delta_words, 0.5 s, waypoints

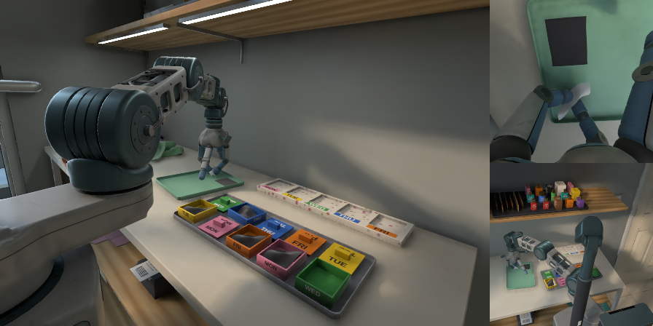R -102 299 903, 0 100 0, -98 0 19, 1, tips 0 -9 157, 127 0 136, 0 11 157, -126 0 136. Base. Camera 1102, 1 28 96, 100 -5 0

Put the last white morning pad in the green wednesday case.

R right 37 up 54 near 78 cw 13 close 1t500501499i500500499m500497499r500500500 B500500500
